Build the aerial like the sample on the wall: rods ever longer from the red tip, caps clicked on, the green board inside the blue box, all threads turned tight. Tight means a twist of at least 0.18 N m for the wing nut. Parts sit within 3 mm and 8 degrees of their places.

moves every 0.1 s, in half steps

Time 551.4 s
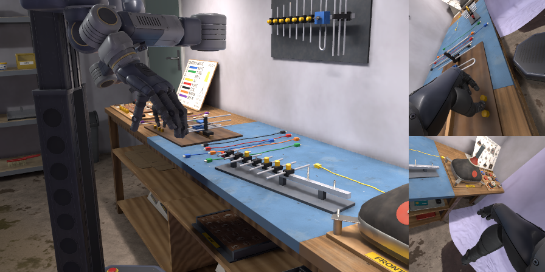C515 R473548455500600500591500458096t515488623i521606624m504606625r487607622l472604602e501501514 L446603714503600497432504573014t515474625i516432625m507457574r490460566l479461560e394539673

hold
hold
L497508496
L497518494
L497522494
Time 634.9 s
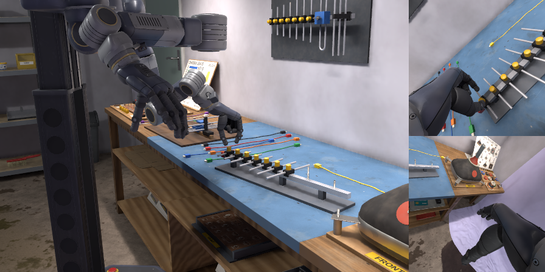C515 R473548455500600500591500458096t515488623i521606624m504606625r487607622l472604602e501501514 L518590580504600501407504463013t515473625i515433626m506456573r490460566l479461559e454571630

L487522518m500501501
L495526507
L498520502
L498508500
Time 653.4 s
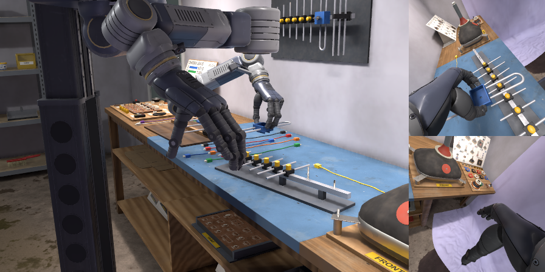C515 R497548404500600500591500457096t515488623i521606624m504606625r487607622l472604602e525501463 L546574568485598488445502584045t515484624i524424625m506424625r490458556l478459551e476559617

L537498401498496498500
L539498403
L539498403500496500500
L539498401500496500500
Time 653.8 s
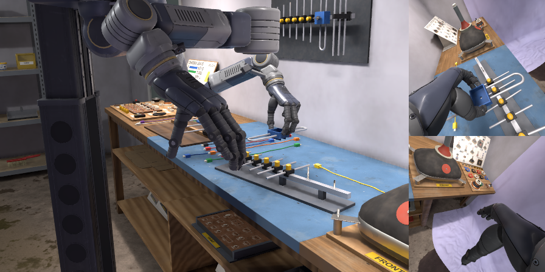C515 R497548404500600500591500457096t515488623i521606624m504606625r487607622l472604602e525501463 L554574546485598487444502583045t515484624i524424625m506424625r490458556l478459551e490557613

L539498401498496498500e568478469
L539500403498496498500e567474465
L537502405500496498500
L537512413500496498500
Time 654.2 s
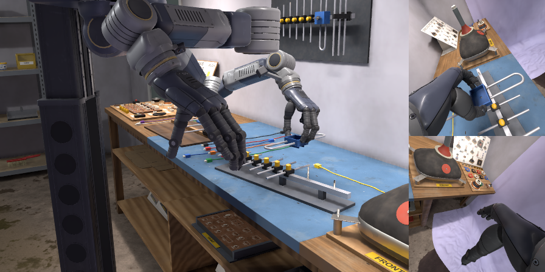C515 R497548404500600500591500457096t515488623i521606624m504606625r487607622l472604602e525501463 L563574524485598486442502581045t515484624i524424625m506424625r490458556l478459551e505552604

L531526426
L519542454
L509548482
L502532500
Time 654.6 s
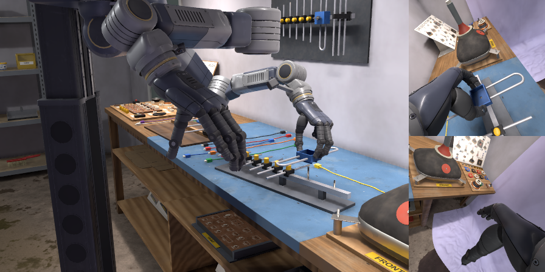C515 R497548404500600500591500457096t515488623i521606624m504606625r487607622l472604602e525501463 L567582513485598486441502581045t515484624i524424625m506424625r490458556l478459551e509551597

hold
hold
hold
L500500500
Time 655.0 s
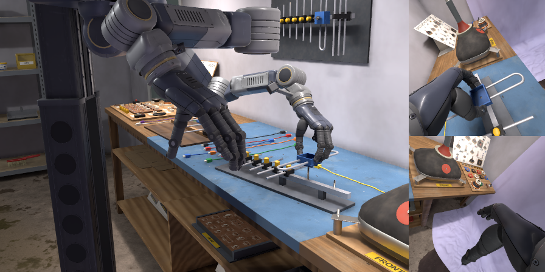C515 R497548404500600500590500457096t515488623i521606624m504606625r487607622l472604602e525501463 L567584513486598486441503581045t515484624i524424625m506424625r490458556l478459551e508552597

hold
L498502502500498500500t500482497m500508499r500499500
L497506505502496500500
L496510503
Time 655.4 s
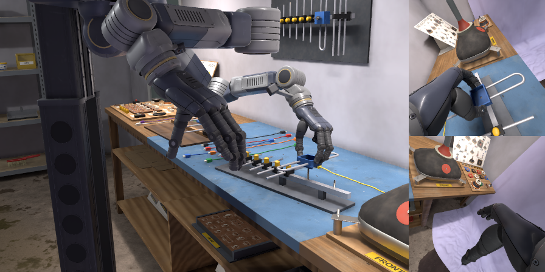C515 R497548404500600500591500457096t515488623i521606624m504606625r487607622l472604602e525501463 L567585513486598487440502580045t514483624i524424626m506423626r490457556l478459551e508553597

L498510500502498502500
L498510500
L498508502
L498512502
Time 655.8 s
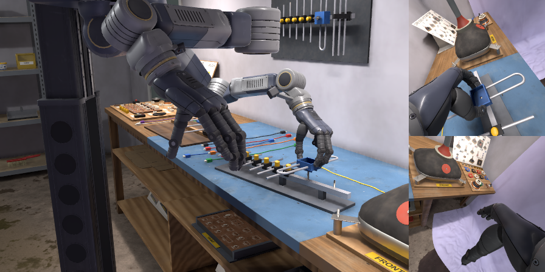C515 R497548404500600500591500457096t515488623i521606624m504606625r487607622l472604602e525501463 L567587513485598487439501579045t514483624i524424626m507423626r490457556l478459551e508553596

L498518500t502483497
L498522500
L498522500
L498518500e498500502
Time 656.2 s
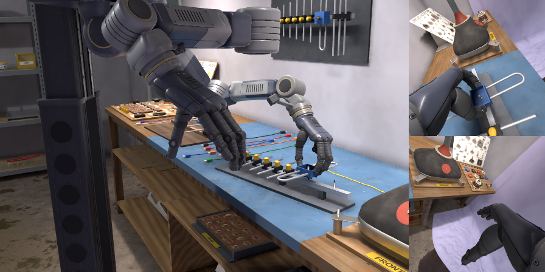C515 R497548404500600500591500457096t515488623i521606624m504606625r487607622l472604602e525501463 L567592513485598487439501579045t515484624i524424626m507423626r490457556l478459551e506554596

hold
L498500502
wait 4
L498498502
hold
hold
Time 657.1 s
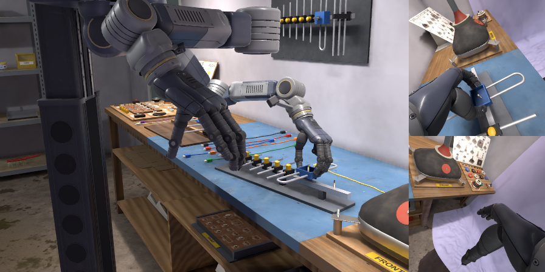C515 R497548404500600500591500457096t515488623i521606624m504606625r487607622l472604602e525501463 L567593514485598487439501579045t515484624i524424626m507423626r490457556l478459551e506554596

L496504501501500496500t503482497
L496510501501500494500
L496512501
L498510502
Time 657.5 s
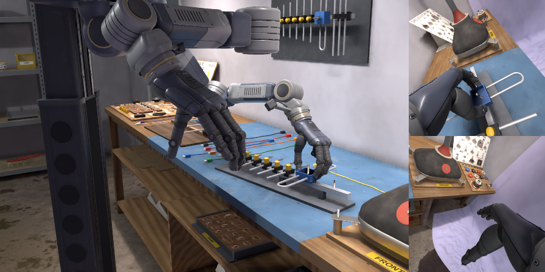C515 R497548404500600500591500457096t515488623i521606624m504606625r487607622l472604602e525501463 L567595514488599488439502579045t516484624i524424626m507424626r490457556l478459551e505555596

L498506502
L498502500
hold
hold
Lt500487498i499507498m500506498
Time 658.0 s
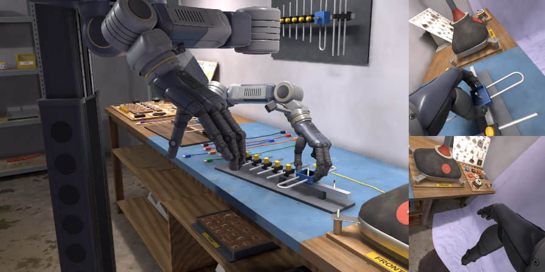C515 R497548404500600500591500457096t515488623i521606624m504606625r487607622l472604602e525501463 L567596514488599488439502579045t516484624i524424626m507424626r490457556l478459551e504556596

Lt500496500i500502500m500502500
Lt500501500i500499500m500499500
Lt500502500i500498500m500498500
Lt500503500i500497500m500497500
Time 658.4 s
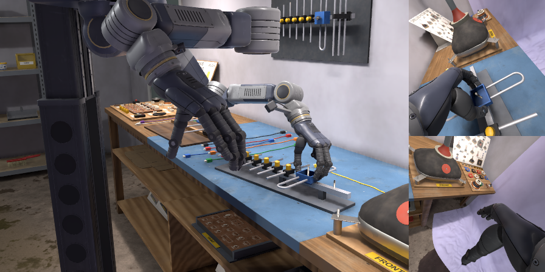C515 R497548404500600500591500457096t515488623i521606624m504606625r487607622l472604602e525501463 L567596513488599488439502579049t516486624i524422625m507422626r490457556l478459551e504556596

Lt500504500i500496500m500496500
Lt500505500i500494500m500494500r500502503l500501501
Lr500503504l501502505
Lt499502500r500502507l500501504
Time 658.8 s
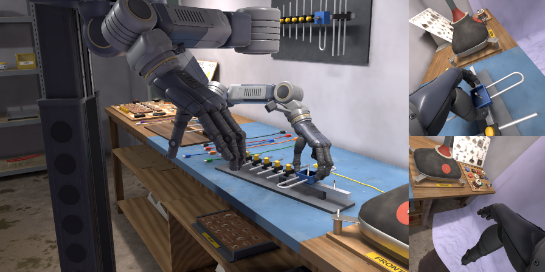C515 R497548404500600500591500457096t515488623i521606624m504606625r487607622l472604602e525501463 L567596513488598488439502579060t516491625i524416625m507416626r490459560l479460554e504556596

Ll500501503
L498496500r500500504l500500502
L498486500
L498476502r500500502l501500502
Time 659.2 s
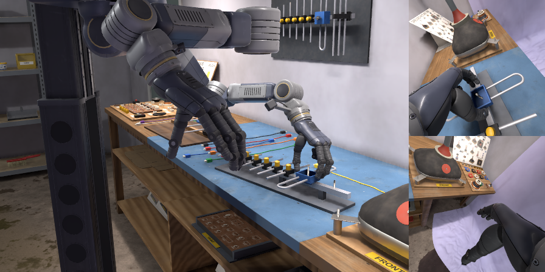C515 R497548404500600500591500457096t515488623i521606624m504606625r487607622l472604602e525501463 L567594513488599488439502579060t515491625i524416625m507416626r490460564l478460557e505555596

L498470502t500499500
L498472500l500500502
L498482500r500500501
hold
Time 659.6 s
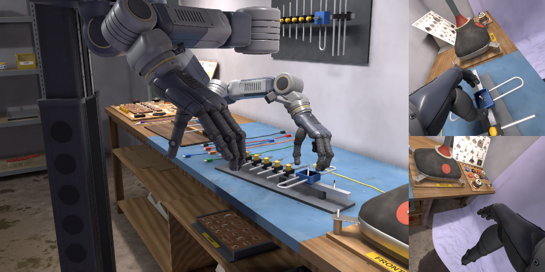C515 R497548404500600500591500457096t515488623i521606624m504606625r487607622l472604602e525501463 L567590513488599488439502579060t515491625i524416625m507416626r490460566l478460559e506554597

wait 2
Lt500501500i500499500m500501499
Lt500505501i498494501m499512496
Lt500513500i495486500m498530480
Lt500518499i494483499m499536463
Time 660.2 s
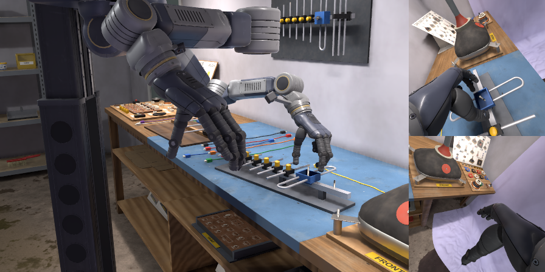C515 R497548404500600500591500457096t515488623i521606624m504606625r487607622l472604602e525501463 L567590513488599488439502579062t515499625i520405626m505439613r490460566l478460559e506554597

Lt500516498i494486498m501526459
hold
Li498498499m501503489
Lm500501494
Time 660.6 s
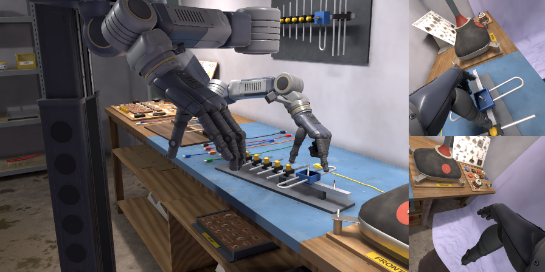C515 R497548404500600500591500457096t515488623i521606624m504606625r487607622l472604602e525501463 L567590513488599488439502579070t515512623i516397624m506457578r490460566l478460559e506554597

hold
Lm500500497
hold
hold
L498474511502496500500t500488502i500507501
